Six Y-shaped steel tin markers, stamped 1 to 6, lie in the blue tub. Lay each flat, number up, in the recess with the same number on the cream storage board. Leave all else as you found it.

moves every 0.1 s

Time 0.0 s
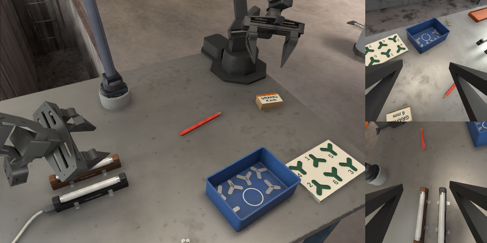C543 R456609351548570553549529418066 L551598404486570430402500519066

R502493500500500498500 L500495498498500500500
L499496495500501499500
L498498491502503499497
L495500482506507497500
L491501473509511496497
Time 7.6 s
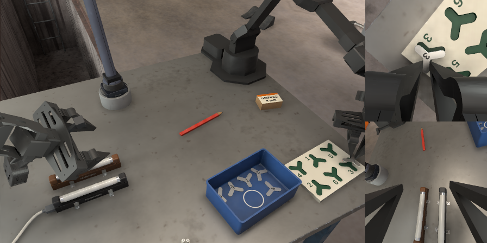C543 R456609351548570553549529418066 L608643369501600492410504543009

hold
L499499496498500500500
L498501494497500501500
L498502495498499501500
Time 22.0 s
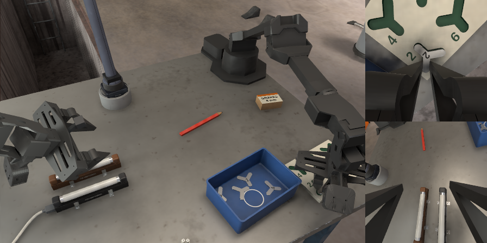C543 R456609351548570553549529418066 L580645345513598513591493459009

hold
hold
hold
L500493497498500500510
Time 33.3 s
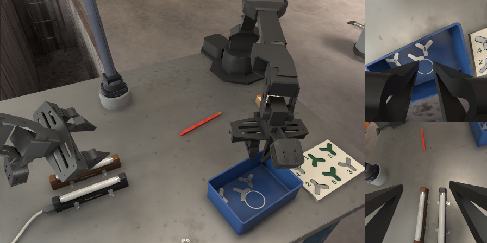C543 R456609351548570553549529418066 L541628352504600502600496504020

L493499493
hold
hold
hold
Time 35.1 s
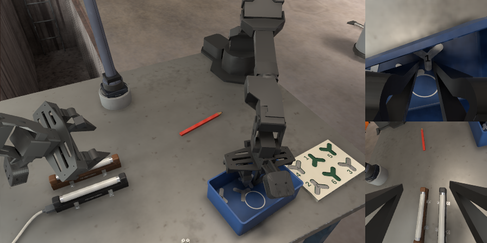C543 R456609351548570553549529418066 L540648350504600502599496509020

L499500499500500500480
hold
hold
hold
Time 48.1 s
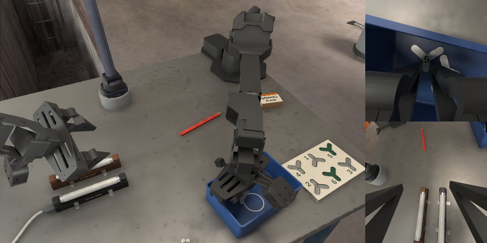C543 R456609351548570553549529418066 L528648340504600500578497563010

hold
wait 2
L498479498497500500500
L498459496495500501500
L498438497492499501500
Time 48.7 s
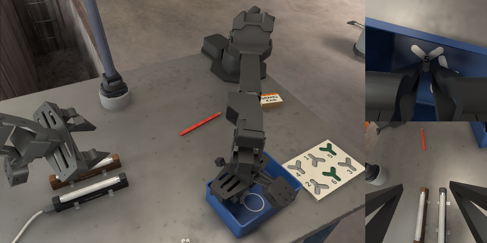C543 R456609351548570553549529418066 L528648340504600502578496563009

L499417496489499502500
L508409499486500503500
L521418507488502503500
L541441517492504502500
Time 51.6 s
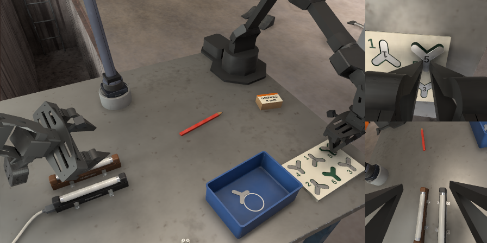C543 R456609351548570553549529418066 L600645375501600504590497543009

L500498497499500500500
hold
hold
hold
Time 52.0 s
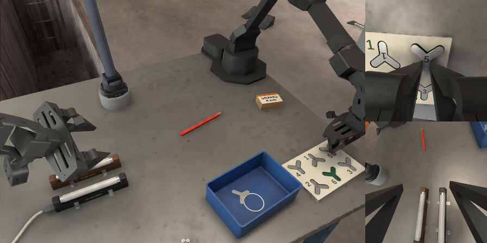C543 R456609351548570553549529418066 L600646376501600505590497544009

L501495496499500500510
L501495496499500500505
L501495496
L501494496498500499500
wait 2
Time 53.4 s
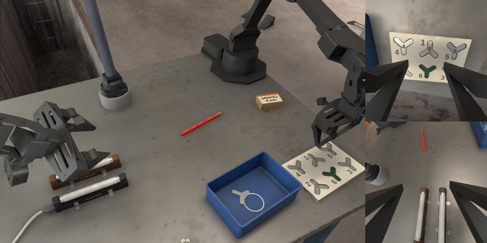C543 R456609351548570553549529418066 L583627366502600503588496546050

L431478462496500498500
L433482462496500499500
L437481464496499499500
L441480467496499499500
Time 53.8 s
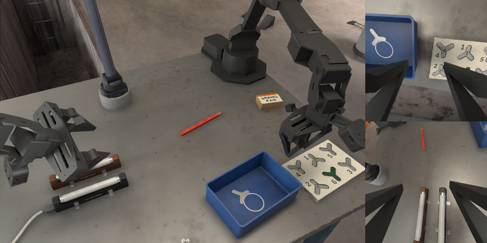C543 R456609351548570553549529418066 L564624356503600502588496547050

L447481471496499499500
L453482474
L461483478496499499500
L468485481496499499500
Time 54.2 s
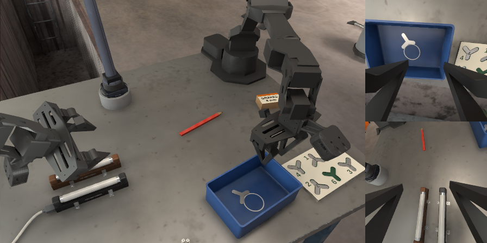C543 R456609351548570553549529418066 L546620347504600500587496548050

L475486484496499499500
L480488486495500499500
L486489489495500500500
L490490490495500500500
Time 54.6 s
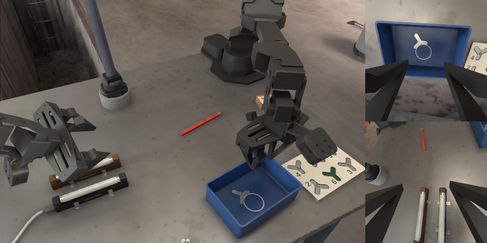C543 R456609351548570553549529418066 L540619344505600497587497548050

L494491493
hold
L498491497
hold
L498491497497500500469
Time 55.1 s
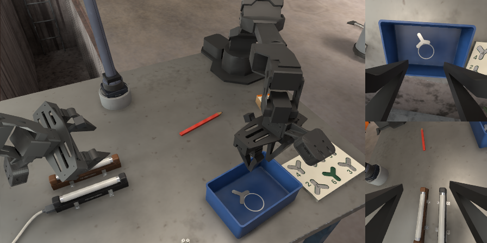C543 R456609351548570553549529418066 L539619343505600496587497549050

L497494496497505500500
L495497495498511501500
L492505495499522500500
L489511495500530500500
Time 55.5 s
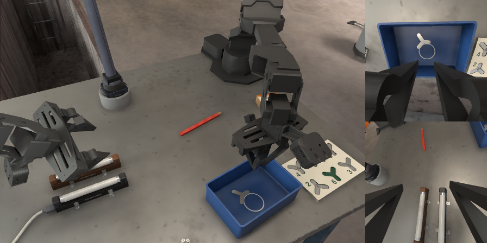C543 R456609351548570553549529418066 L539621342505600496592497539019

L486512493499537500500
L484512492499538500500
L485511492499535500500
L488509493499529500500
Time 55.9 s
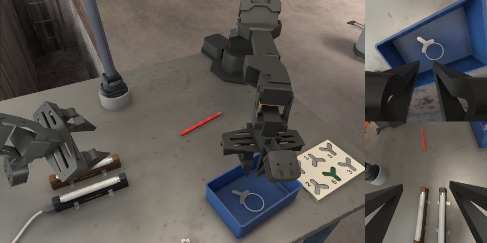C543 R456609351548570553549529418066 L536626341503600496600497503019

L491503493498521500500
L493498494497514500500
L495495495497508501500
hold
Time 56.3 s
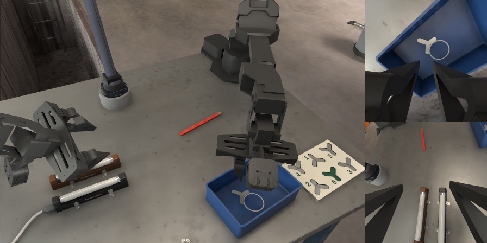C543 R456609351548570553549529418066 L533630340503600496598496478019

hold
hold
L501499497499501500500
L503508497501500499500
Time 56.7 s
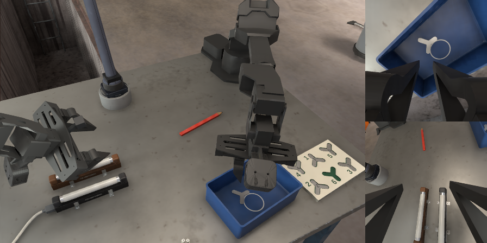C543 R456609351548570553549529418066 L533631340503600496597497477019

L504519497502500499500
L503525496502500499500
L503528496502500499500
L503529497502500499500
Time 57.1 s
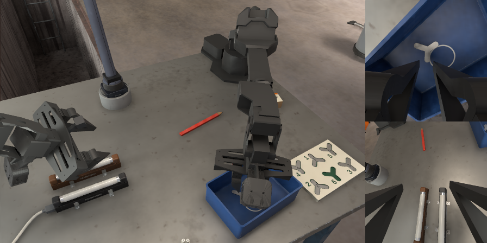C543 R456609351548570553549529418066 L533641340504600502597497477019

L503523498
L502517497
L502512498
L502508498
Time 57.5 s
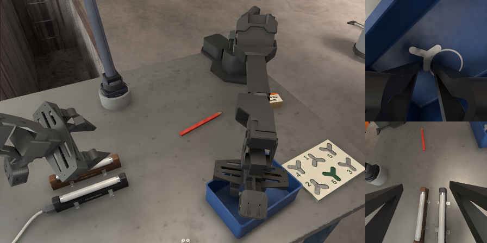C543 R456609351548570553549529418066 L534648340504600503597497476019

hold
hold
L502501499
hold
L502501499499500500481
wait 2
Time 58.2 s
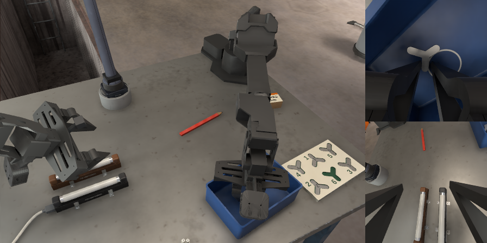C543 R456609351548570553549529418066 L535648339504600502597496477010

hold
hold
hold
L499482499498500501500
L501463498495500501500
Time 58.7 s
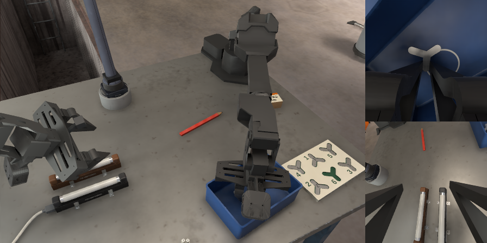C543 R456609351548570553549529418066 L535648339504600502597496477009

L502441498492499501500
L501420498489499501500
L498413506488499501500
L494421519490500501500
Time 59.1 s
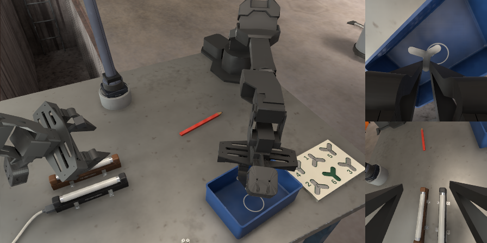C543 R456609351548570553549529418066 L535635340504600497597496478009

L490440533
L486458543496502501500
L485473554498502500500
L485482561500502500500
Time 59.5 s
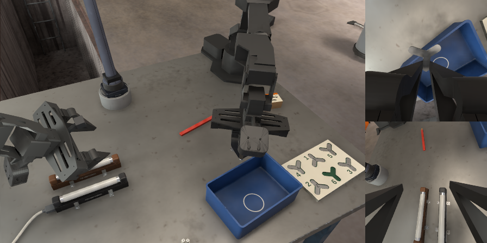C543 R456609351548570553549529418066 L531624355504600496597496477009

L486487564500502500500
L486491562500502500500
L488503552500501501500
L490517539499501501500
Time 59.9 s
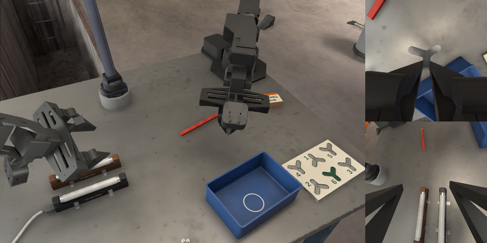C543 R456609351548570553549529418066 L527626374504600500597496475009

L494532523500501501500
L497541512500501501500
L498539504
L498537501500501501500
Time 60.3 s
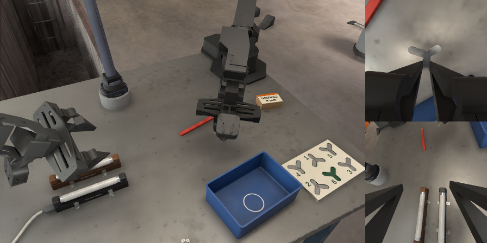C543 R456609351548570553549529418066 L526639379504600501596497474009

L498529499
L498522499
L499516499
L499511499
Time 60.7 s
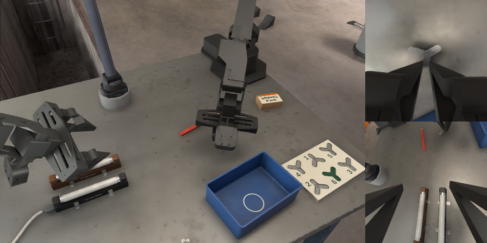C543 R456609351548570553549529418066 L526647379503600501596497473009

L499506499
hold
hold
hold
L500498499499500500510
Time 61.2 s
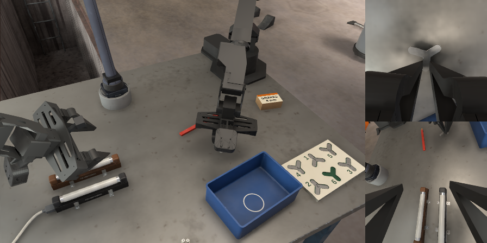C543 R456609351548570553549529418066 L526648379503600501596497473009

L500498499499500500507
hold
hold
hold
hold
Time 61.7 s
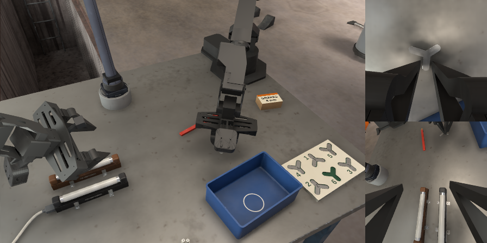C543 R456609351548570553549529418066 L526649379503600501596497473016

L499483495497500501503
L498466492496500501500
L498445492495499501500
L498426492494496502500
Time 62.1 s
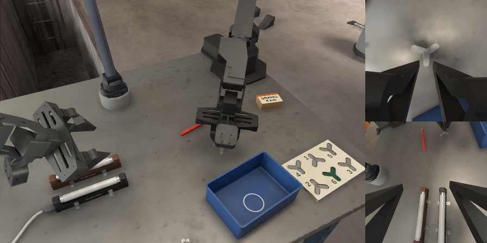C543 R456609351548570553549529418066 L526642379504600501596497474019

L503427497493484505500
L507438503493471509500
L511457505493458514500
L512473506493451517500
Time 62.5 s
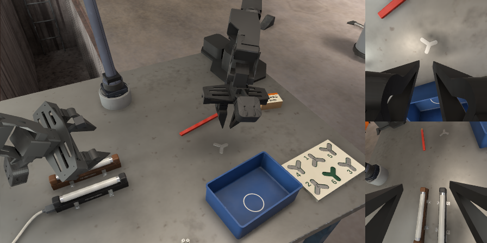C543 R456609351548570553549529418066 L528627380495600497600505507019

L512485507495447520500
L510490507497447521500
L509491508500447522500
L508491509502447523500
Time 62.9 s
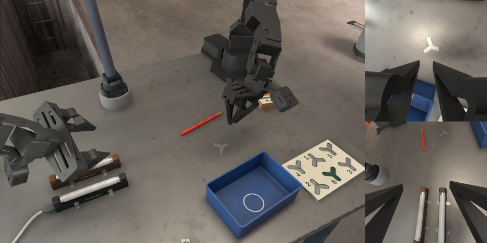C543 R456609351548570553549529418066 L531627383478597489574524562019

L507492509505448524500
L507492509507449526500
L507492509509450527500
L507492509511451527500
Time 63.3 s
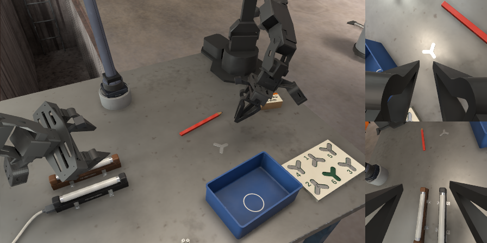C543 R456609351548570553549529418066 L534628387461590481519528594019

L506493509514453528500
L505497508515457527500
L504509506513466522500
L502520504509477516500
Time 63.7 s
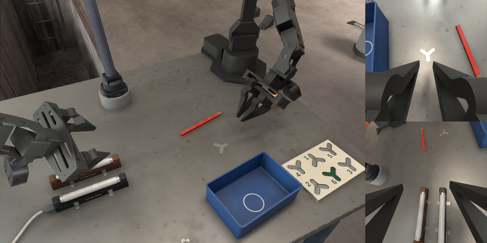C543 R456609351548570553549529418066 L536629390447581475470510595019

L500525502505487509500
L499524501
L499515499
hold
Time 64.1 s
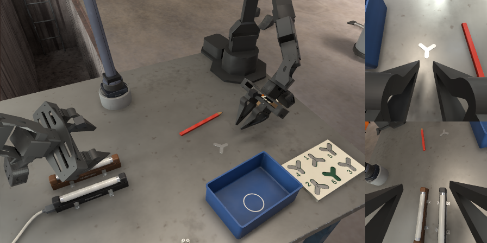C543 R456609351548570553549529418066 L535637390445579474462504593019

hold
hold
L492498493499500501500
L484498487498500501500
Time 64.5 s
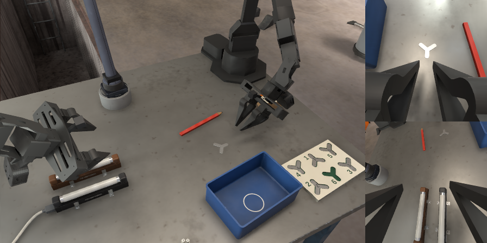C543 R456609351548570553549529418066 L535638390444579474462504592019

L475502483
L471507481497500501500
L477516487
L486523493498500501500
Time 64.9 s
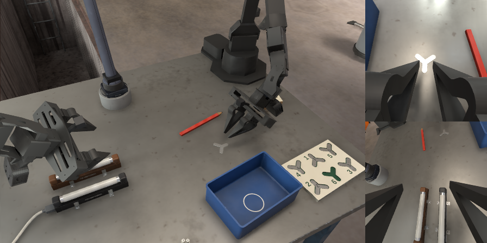C543 R456609351548570553549529418066 L527642386443578474463505593019

L495523496
L498522499500499501500
L499516499
L499511499
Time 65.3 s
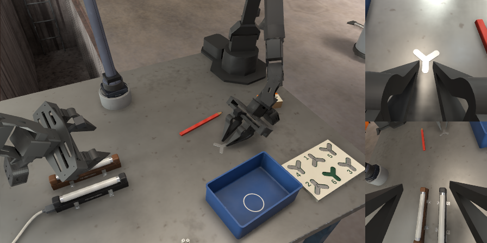C543 R456609351548570553549529418066 L526648386443578473463505593019

hold
L499502499
hold
hold
L499502499500500500480
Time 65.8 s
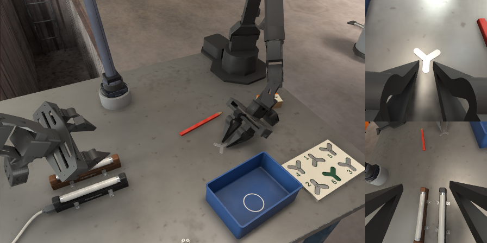C543 R456609351548570553549529418066 L526649386443577473462504592020

hold
L499502499
hold
hold
hold
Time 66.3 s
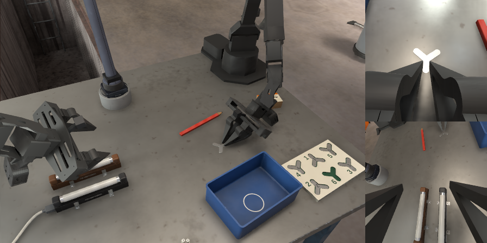C543 R456609351548570553549529418066 L526649386442577473462504592009

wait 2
L500486496498501499500
L500471494497500499500
L503459495498500495500
L507453495500500489500
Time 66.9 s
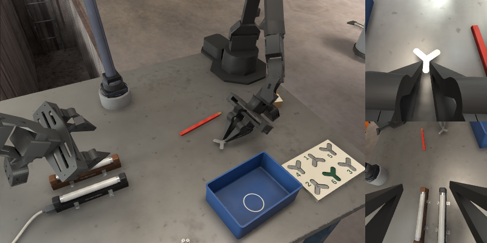C543 R456609351548570553549529418066 L526644386444579474461502592009

L512461498503501482500
L515473500506501477500
L517484500508502473500
L518490500510502470500
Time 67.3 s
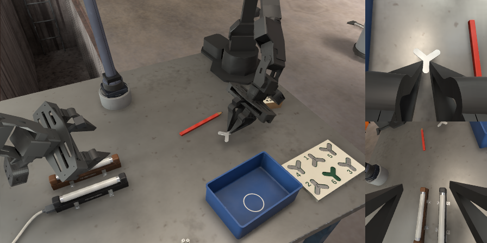C543 R456609351548570553549529418066 L531639388465593485459500591009

L519489499510502468500
L520488499511502467500
L520489499512501467500
L520488499512501467500
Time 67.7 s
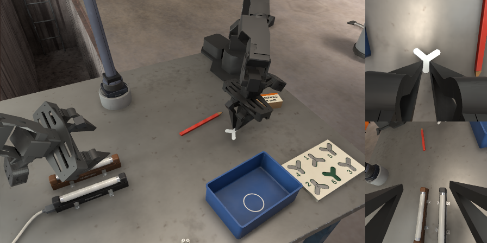C543 R456609351548570553549529418066 L537637390500600500459500591009

L519487499512501467500
L518486500512501468500
L517487500512500468500
L515488501512500468500
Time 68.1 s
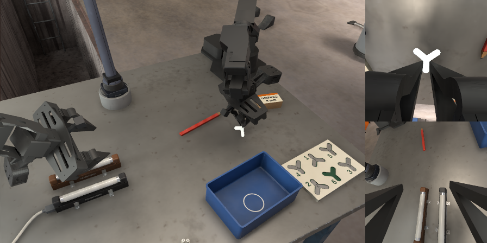C543 R456609351548570553549529418066 L543635391534593516459500591009

L514488501513500468500
L513488502513500469500
L513488502513499469500
L513489502512499469500
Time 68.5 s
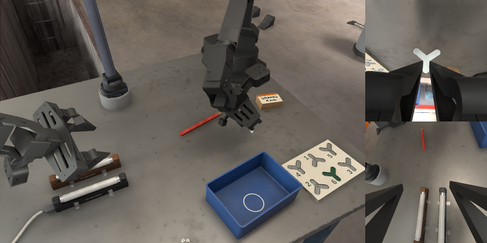C543 R456609351548570553549529418066 L547633393560575528459499591009

L512491502512499471500
L510493501511500473500
L507497500509500478500
L505502499506500483500
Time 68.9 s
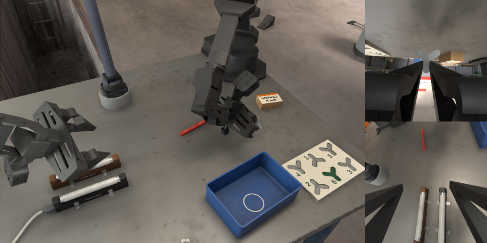C543 R456609351548570553549529418066 L551633395580546539457498590009

L502505498
L500507497
L499504496
hold
